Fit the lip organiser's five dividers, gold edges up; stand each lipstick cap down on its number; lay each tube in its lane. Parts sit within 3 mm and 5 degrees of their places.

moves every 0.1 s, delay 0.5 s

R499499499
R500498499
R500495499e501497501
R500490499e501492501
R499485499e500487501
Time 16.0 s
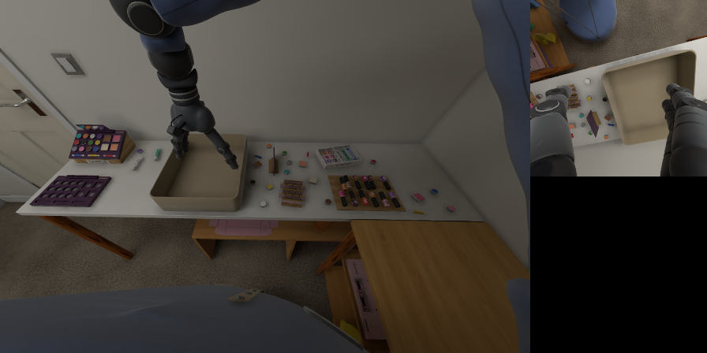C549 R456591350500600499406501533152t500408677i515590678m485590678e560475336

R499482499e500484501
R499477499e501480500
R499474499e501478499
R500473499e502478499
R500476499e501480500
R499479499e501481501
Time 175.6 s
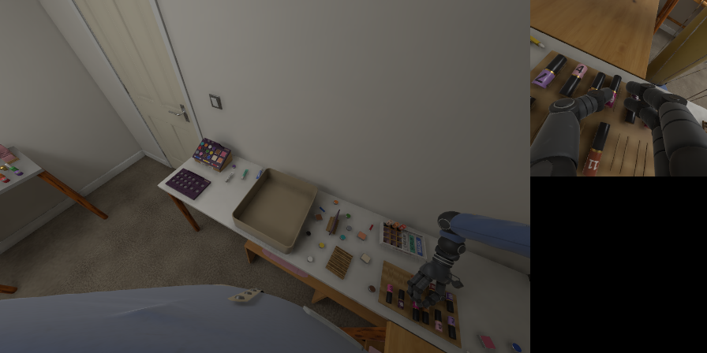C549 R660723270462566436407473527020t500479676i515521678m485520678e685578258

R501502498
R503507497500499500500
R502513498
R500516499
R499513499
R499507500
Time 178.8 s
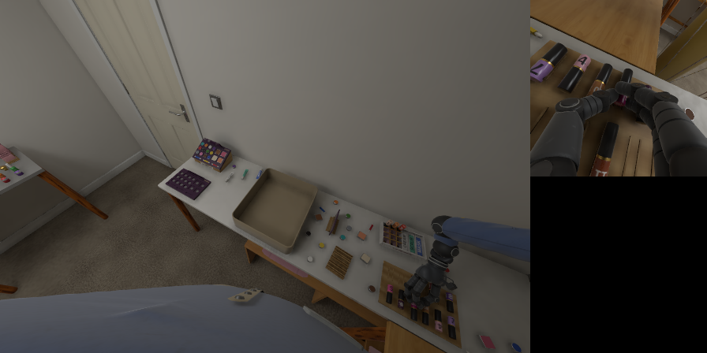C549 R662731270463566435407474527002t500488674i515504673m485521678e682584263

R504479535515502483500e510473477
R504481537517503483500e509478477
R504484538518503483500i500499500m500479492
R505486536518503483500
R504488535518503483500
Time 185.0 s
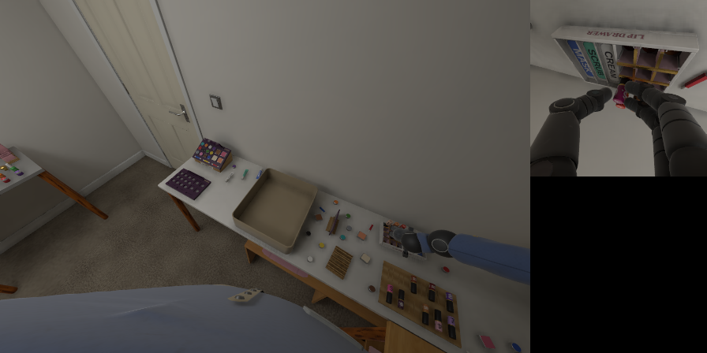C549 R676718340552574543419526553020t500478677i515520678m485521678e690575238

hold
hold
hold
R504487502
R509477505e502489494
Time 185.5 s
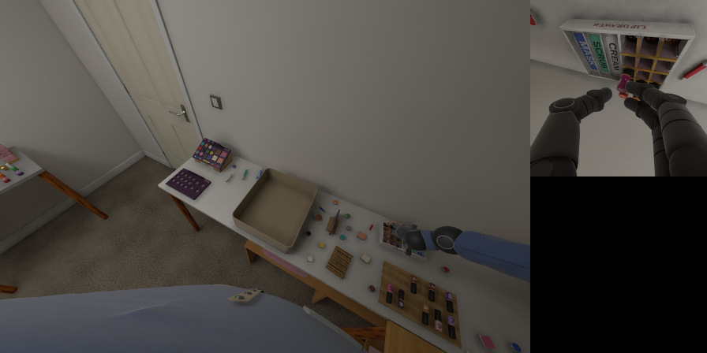C549 R676713341552574543419526553020t500478677i515520678m485521678e691573235

R514478508
R515489508
R511498506
R505502503
R501505500
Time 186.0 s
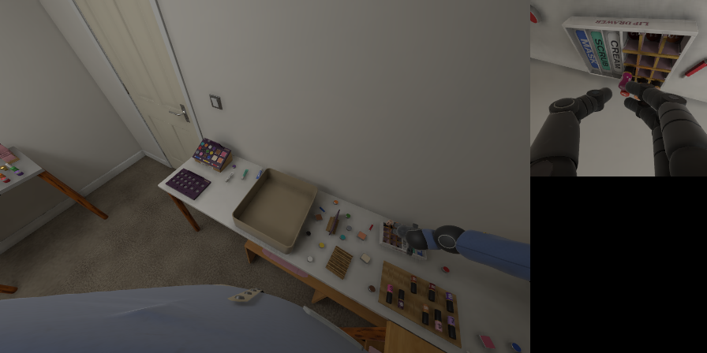C549 R677710341552574543419526553020t500478677i515520678m485521678e691573234

R499505499
R498503499
hold
hold
hold
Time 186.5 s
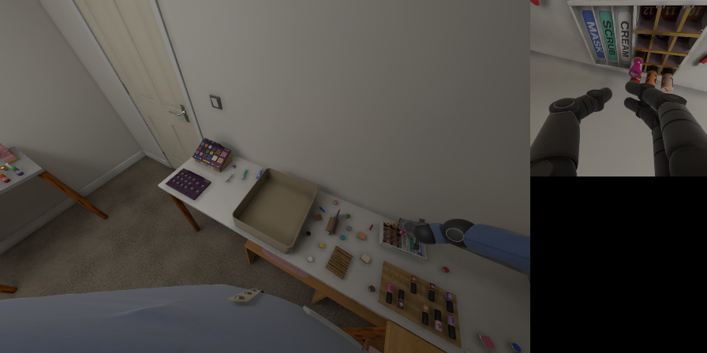C549 R683707345551574543419526553020t500478677i515520678m485521678e692570233

R499501499
R499504499
R498504500
R497501501
hold
Ri500503501
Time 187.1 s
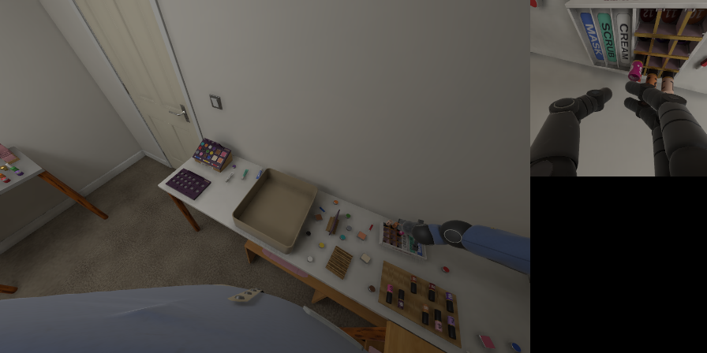C549 R683709344552574543419526553020t500478677i515520678m485521678e692571234

hold
Ri500504502
hold
R499500501i500505502
R499500502
R499500502i500506502
R499500502
R500500503i500507503
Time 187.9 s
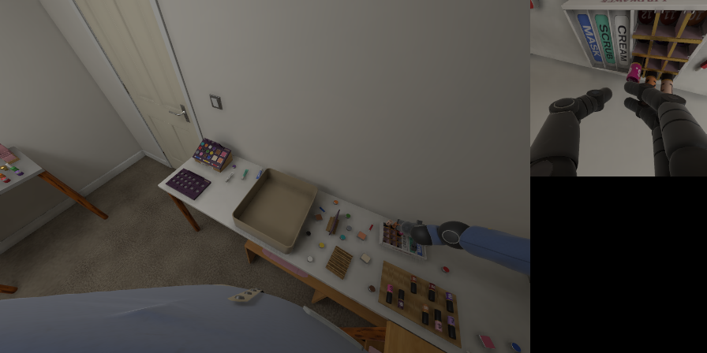C549 R683711345552574543419526553019t500478677i515518677m485521678e691572235

R500500503
R500499502i500508503
R500499502
Ri500508502
hold
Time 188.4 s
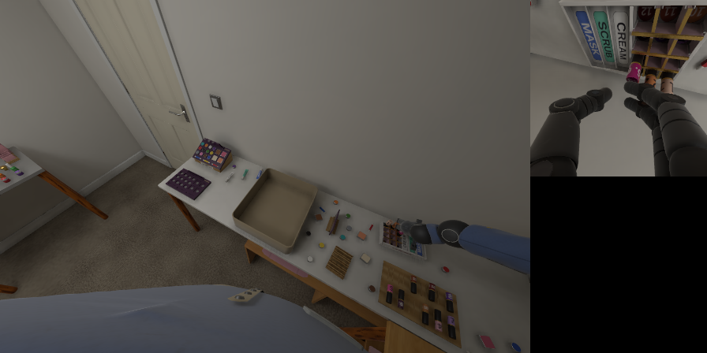C549 R683711346552574543419526553019t500478677i515518677m485521678e691572236

R499499498
R500497498
R500496498
R499495498
R498494499i500501501e500497501
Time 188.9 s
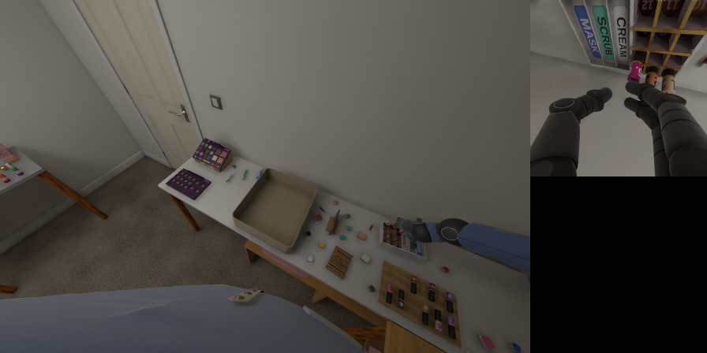C549 R684711347552574543419526553020t500478677i515521678m485521678e691572236

R498492499i500497499e500496501
R496492497i500495499
R492494494i500495498
R485496490
R481499486
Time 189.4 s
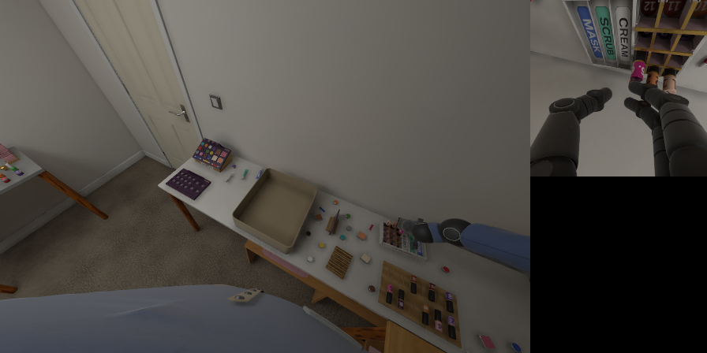C549 R684709346552574543419526553023t500478677i515526680m485521678e691571235

R483504487
R488509491
R493512496
R497511499
R499506500
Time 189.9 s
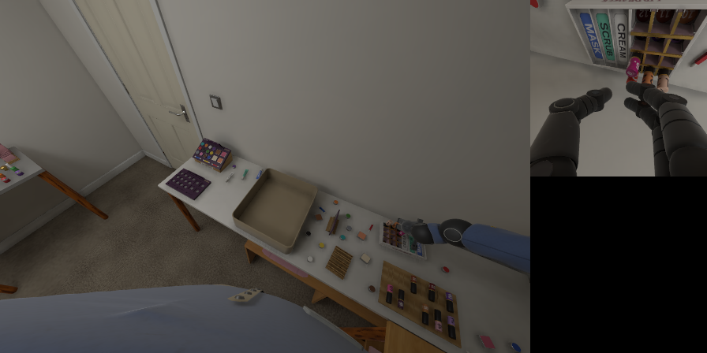C549 R680707344552574543419526553021t500478677i515521678m485521678e692570234

R499501500
hold
hold
hold
hold
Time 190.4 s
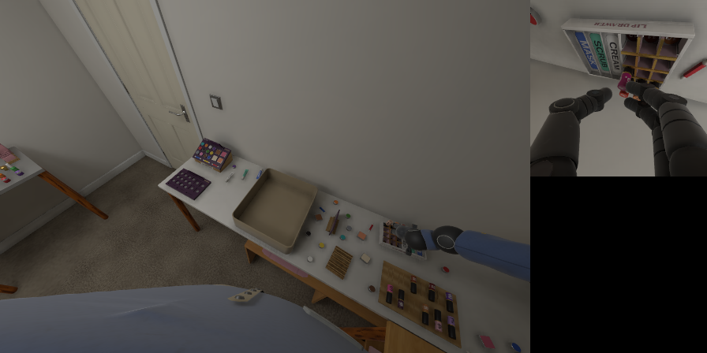C549 R676713341552574543419526553021t500478677i515521678m485521678e691573235

hold
R497491496498500501500e501494500
R494484492494500503500e502489500
R489483485488499507500e502485502
R486487478483499510500e501485507
R485491473480499511500e500487511
R484495472478499512500e499489516
R484497472477499513500e499492516
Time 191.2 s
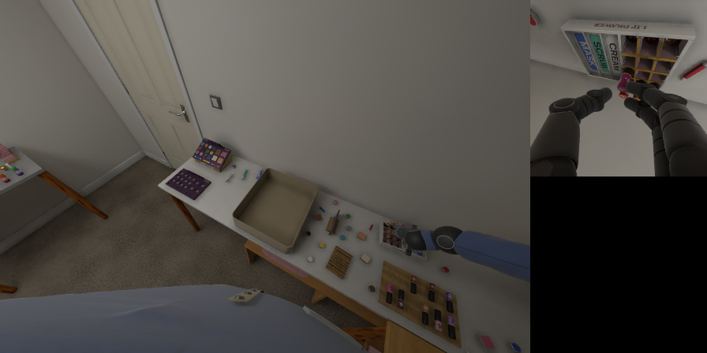C549 R676712340551575542419526553021t500478677i515521678m485521678e691573235

R484500471477499514500e498496516
R484503471478498514500e497499517
R483504471479498515500e496500519
R483506471479498516500
R483507471479498516500e494503525
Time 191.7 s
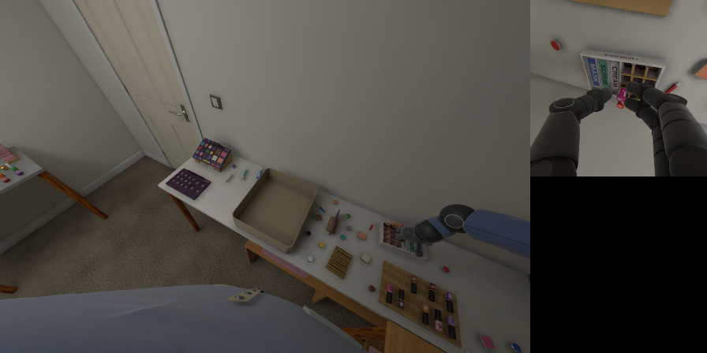C549 R669707329536591521413525543021t500478677i515521678m485521678e692565238

R483509470479498517500e493504527
R484509471480498517500
R484510470481498518500
R484511471482498518500
R483512470482498518500e487519531
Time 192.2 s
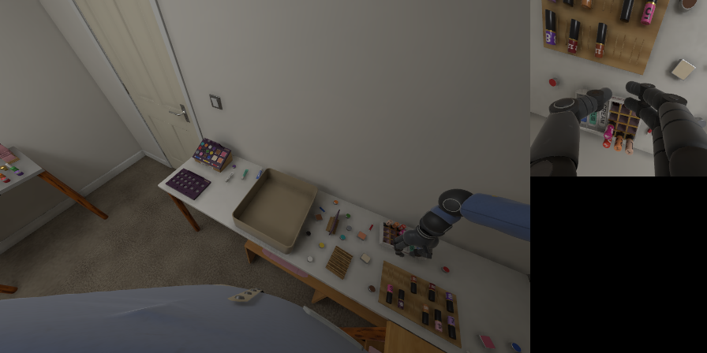C549 R660709314511599487406515532021t500478677i515521678m485521678e691564245

R483511471483498517500e484515539
R484511474484499516500e482517539
R487510478487499514500e483522532
R491510484491500511500
R494509489495500506500
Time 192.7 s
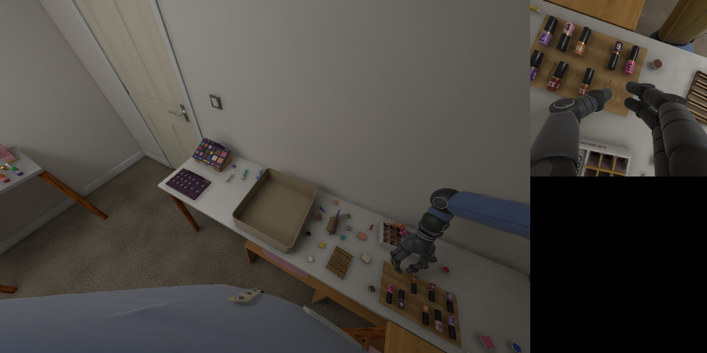C549 R652715298483588455404494526021t500478677i515521678m485521678e687569256

R497507494498500503500
R498506497
hold
R499500500
R499499500500500499500
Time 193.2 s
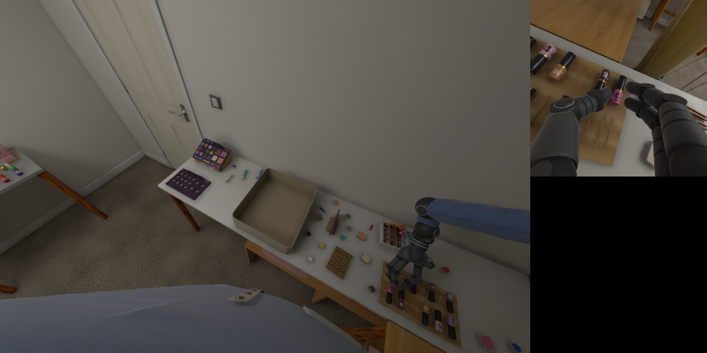C549 R644721285463567436407475528021t500478677i515521678m485521678e680578271

hold
hold
R499498500
hold
hold
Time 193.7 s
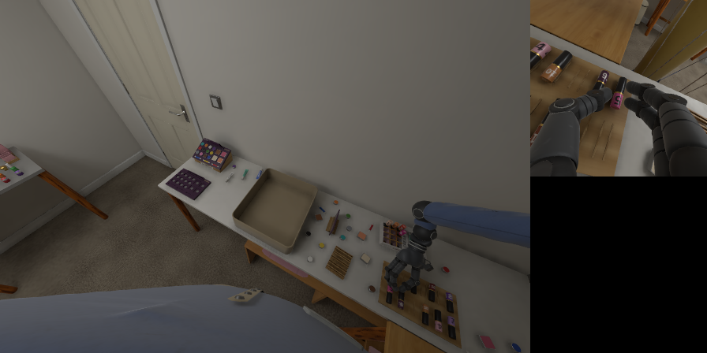C549 R644724284461565434408473528021t500478677i515521678m485521678e679581273

R496503499
R493508499
R494513499
R497516499
R498514499
R499508500500500500500
R499502499
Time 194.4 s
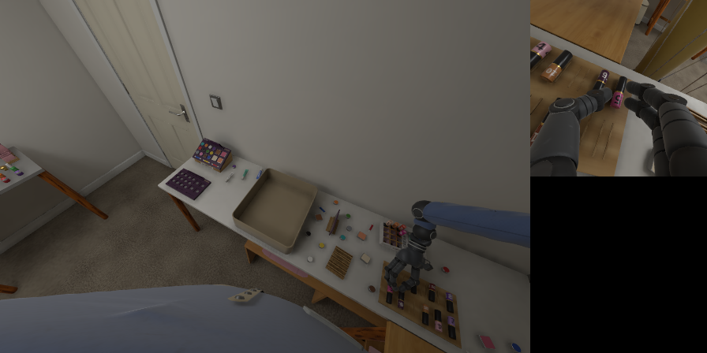C549 R643724284461565434408474528021t500478677i515521678m485521678e679581273

hold
hold
hold
hold
Rt500505500i500496500m500496500
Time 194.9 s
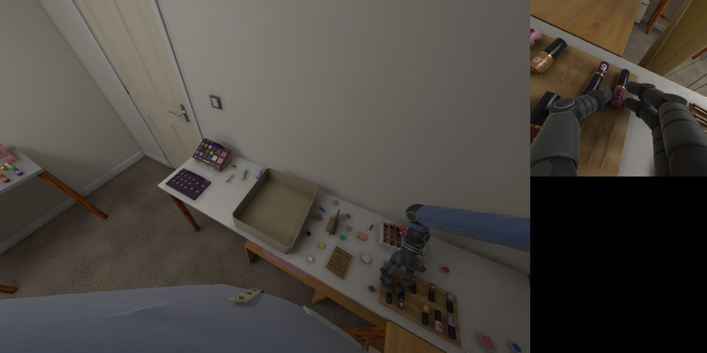C549 R642731285461564434408473528020t500478677i515521678m485521678e676587276

R499500499i500495500m500495500
Rt500505500m500495500
Rt500501500i500499500m500498500
Rt500507497i500496498m500493497
R498499499t500515493i500491496m500488495
Rt500519491i500487495m500484493
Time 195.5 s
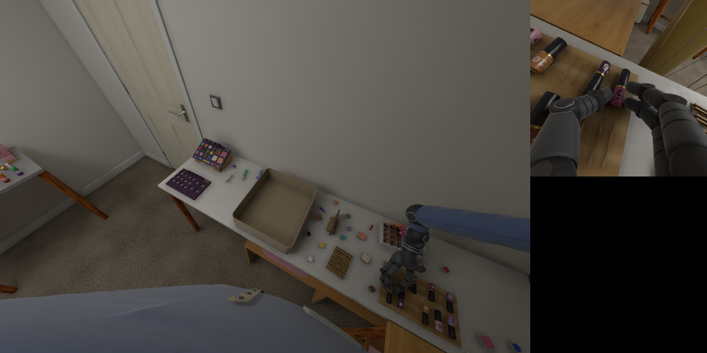C549 R642731284461564434408474528019t500479677i515520678m485520678e676587275

Ri500490496m500483493
R499498500t500516493m500482493
R498495500t500514494
R498489500t500511496i500501501m500481493
R499482500t500504499i500506503m500485495
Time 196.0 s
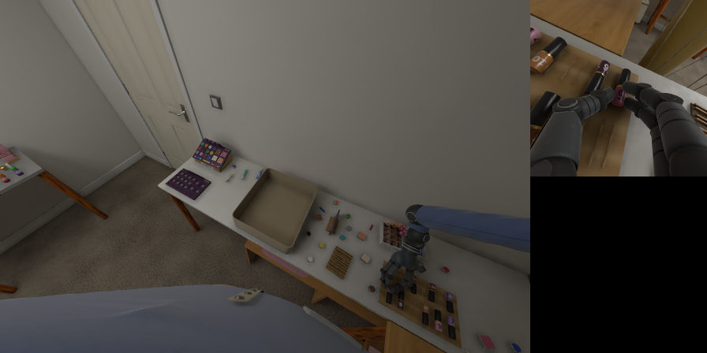C549 R642732284461564434408473528010t500484676i515513676m485519678e676587275

R501476503501501497500t500502499i500507503m500487495
R502473508503501493500t500503499e510477491
R505473517506502487500m500488496e511472489
R508476526509502482500t500506498m500490496e510472489
R510479531512503479500
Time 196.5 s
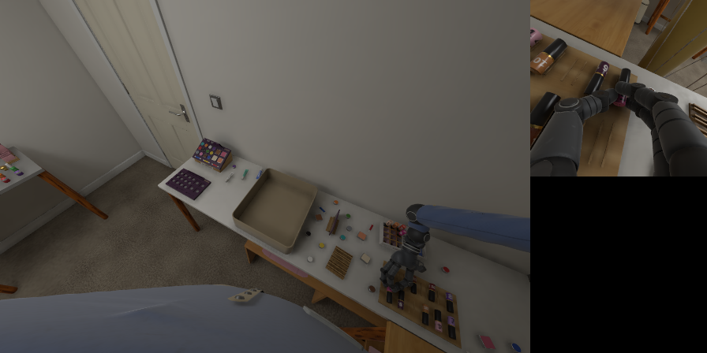C549 R642730284461564434408473528002t500487675i515504673m485520679e676586275

R510482531513504478500t500507497m500490496
R511483531514505478500
R510486531515505479500
R510488530516505480500t500509497i500498500m500488496
R510489530517506480500t500510496i500497499m500486495e502490497
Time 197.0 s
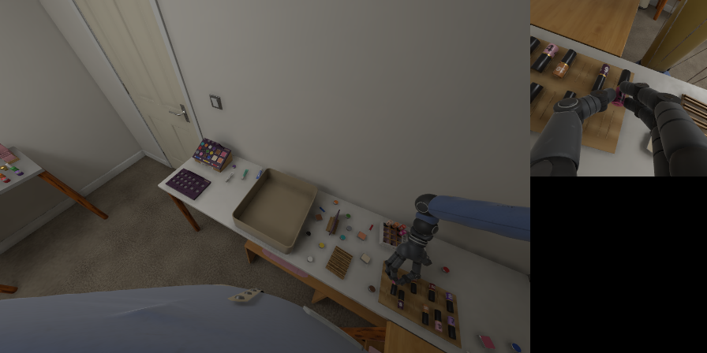C549 R645718291472576441405487529008t500484676i515511676m485518678e682573268

R510490531517506481500t500512495i500495498m500484494e501490500
R510492530518505481500t500513494i500495497m500483493
R510494530519505482500t500515494i500495498m500481493
R511495530519506483500t500514494
R511496530520506484500t500514494m500480492
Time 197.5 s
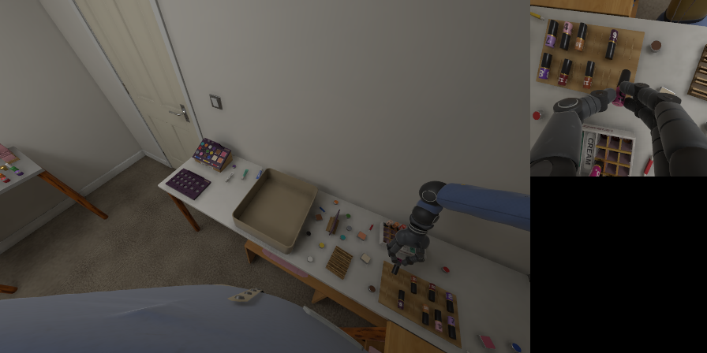C549 R652711308501593463409516537007t500485676i515511676m485519678e686564263

R510497529521505484500m500478492e498505505
R510498529522504485500
R510498528521504486500t500512495m500479492
R509500523518504488500
R506501517515502491500t500511496i500501501m500481493e499518495
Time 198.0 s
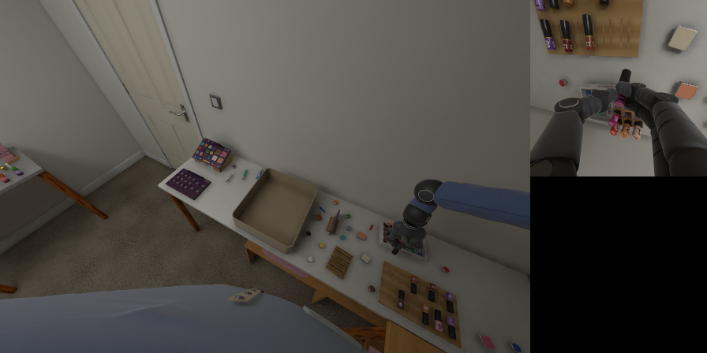C549 R659708325530595492421529554002t500487675i515504673m485520679e686561263

R504502511510501494500t500510496i500502501m500481492e501517491
R502504504505500497500m500482493e502515489
R500505501t500507497i500504501m500485494e501509493
R499505499t500504498i500505502m500487495
R498503499t500501500i500507503m500489496
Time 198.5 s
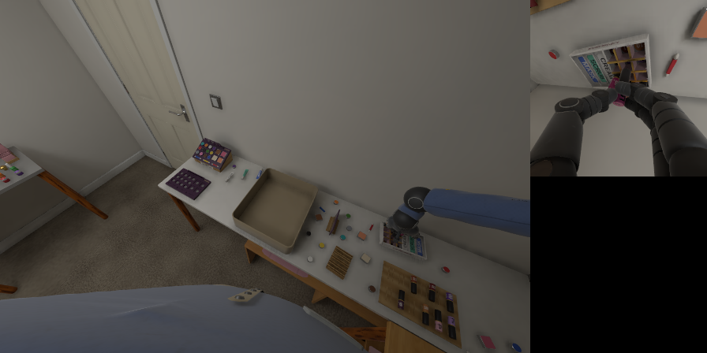C549 R666707341553583520434525571002t500487675i515503673m485520679e684565267

Ri500505502m500488496
R498499499501500499500t500504499i500502501m500488496
Rt500506498m500489496
R499498499500500500500
Rm500491497
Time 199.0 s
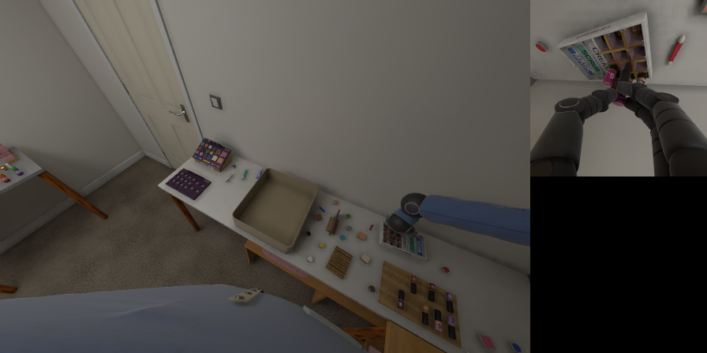C549 R668709345557578527436522574005t500486676i515507674m485519679e684571264

Rt500506498
Rt500505498
Ri500501500
hold
R498499499
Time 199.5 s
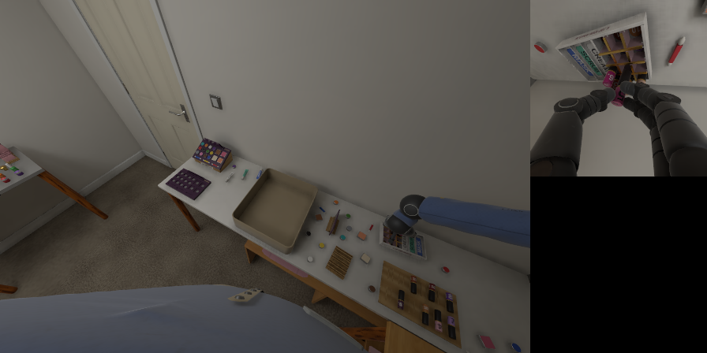C549 R668710345557577527436521574009t500483677i515511676m485518678e684572264

R499500498498500498500
R499502498496500497500
R499506499t500507498i500499500m500490496
R499510500t500506498
R499515499
R498517499
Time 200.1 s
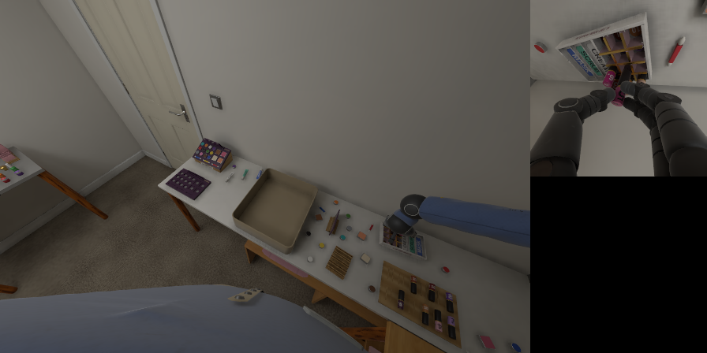C549 R668710345557577527436522574009t500483677i515512676m485518678e684572264

R498514499t500505498
R498509500i500501500m500491496
R498504499m500491497
R499502499e498500503
Rm500491497
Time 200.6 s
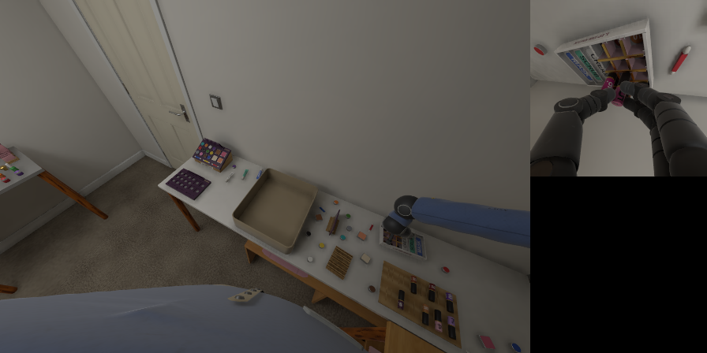C549 R668716344559577524437526573008t500484677i515511676m485518678e682575268

Rt500506498i500499500
hold
hold
Rt500503499m500495498
Rt500499500i500501500m500499500
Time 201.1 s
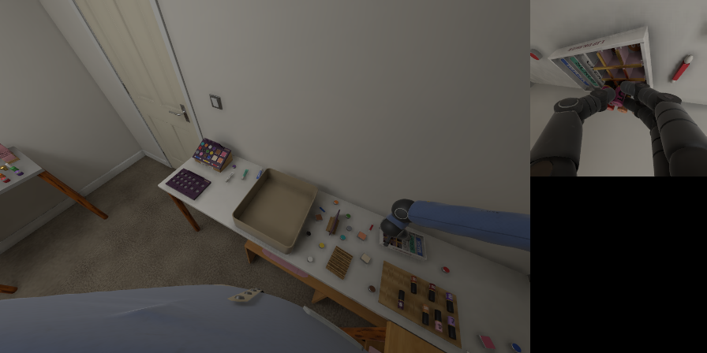C549 R668720345559577524437526573009t500483677i515512676m485518678e681578269

R498499499t500498500i500502500m500502500
Rt500497500i500504500m500503500
Rt500497500i500505500m500504500
hold
Rt500498500i500504501m500500499
Ri500504501
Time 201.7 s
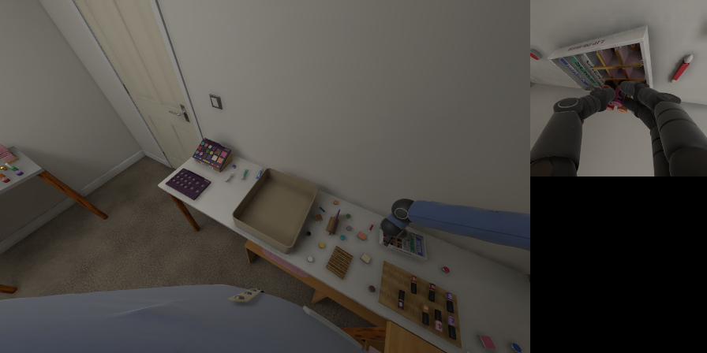C549 R668720345559577524437526573010t500482677i515511676m485518679e681578270

Rm500499500
Ri500503501
R499495499
R499490499
R499485500
R498481500
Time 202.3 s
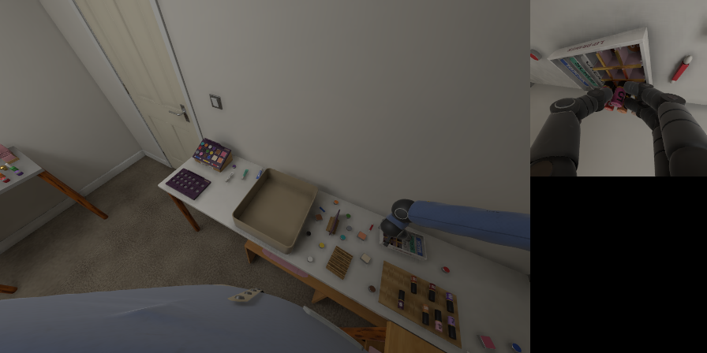C549 R668721344559577525437526573019t500478677i515518677m485521678e681578269

R498482500
R498488500
hold
hold
R499498499
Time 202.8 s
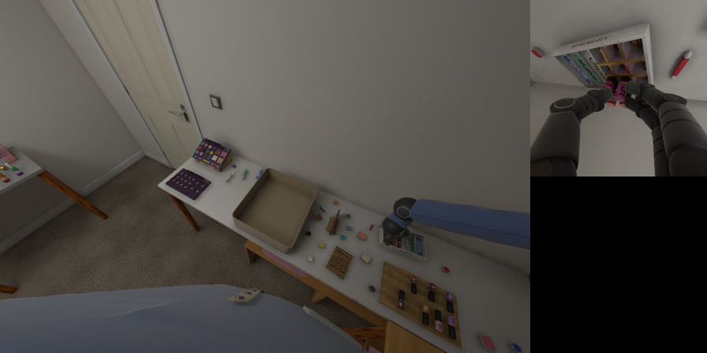C549 R668717344559577525436526573020t500478677i515520678m485521678e682576268

hold
hold
hold
R498491494503503501500
R499485486508508503500e509493480
R500484472516515506500
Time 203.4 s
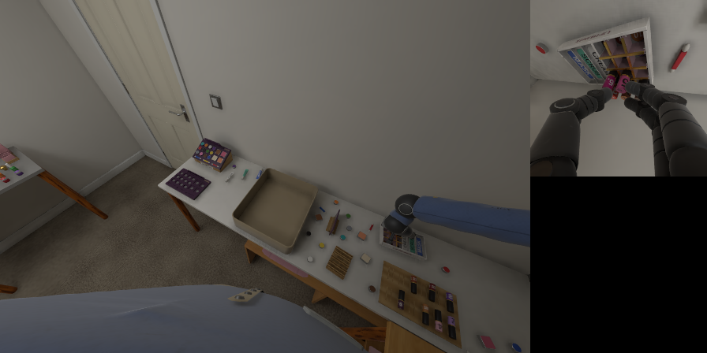C549 R668713344559577525436526573020t500478677i515520678m485521678e683574267

R501488460522520510500
R501493452526523512500
R502496452526524513500e517493422
R501499456524522513500e512490428
R500500463522519512500e508489436
R499502465521518512500
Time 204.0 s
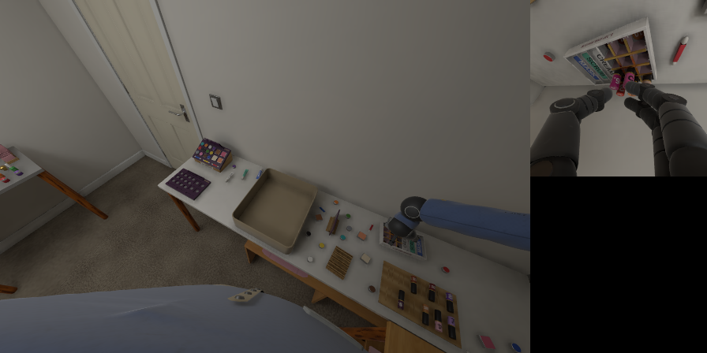C549 R668709339559576527444514582020t500478677i515520678m485521678e686573259

R500502466520517512500
R501503464520517513500
R502504462521518514500
R502506457523520516500
R502507454524522518500
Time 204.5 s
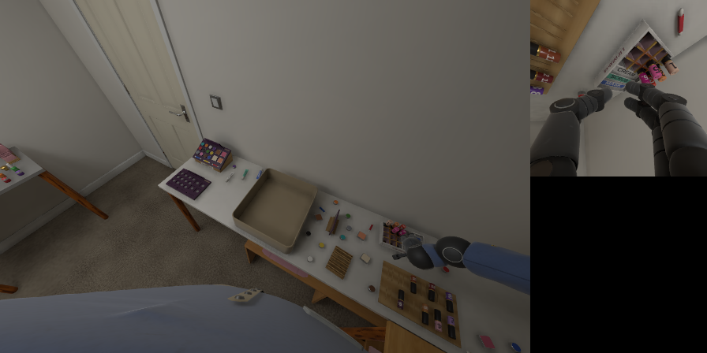C549 R669708317555575536483468593020t500478677i515520678m485521678e692570224

R502508451525523520500
R502509451526523520500e496498473
R502510451525522521500e496498478
R502510452524522522500
R501511451524522523500
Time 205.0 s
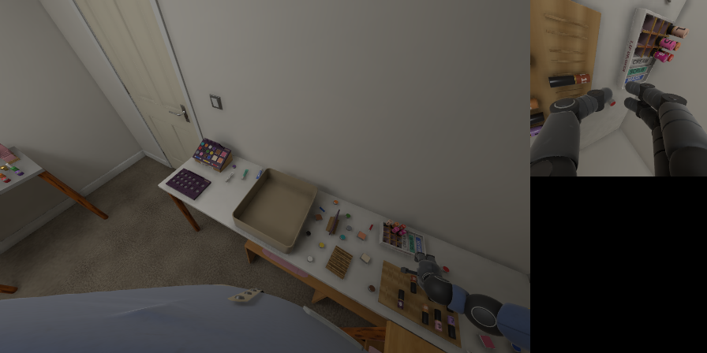C549 R669710299551574545525438574020t500478677i515520678m485521678e692569200

R501510452522522523500
R501510454520520523500
R501509460518518521500
R500509469514514516500
R499508480509509511500
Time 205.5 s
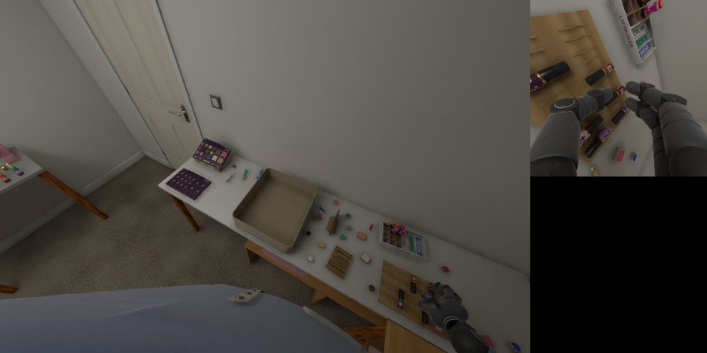C549 R670715275544570556572435524020t500478677i515520678m485521678e689567186

R499507489505505506500e499508501
R499505495502502502500e499506499
R499502498e499504499
Re499502499
R499499500
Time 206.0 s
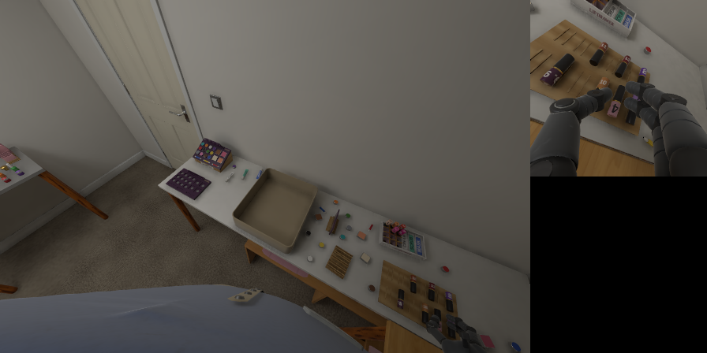C549 R671721254539566565592467477020t500478677i515520678m485521678e688569181

hold
hold
hold
R500501499
R502504499
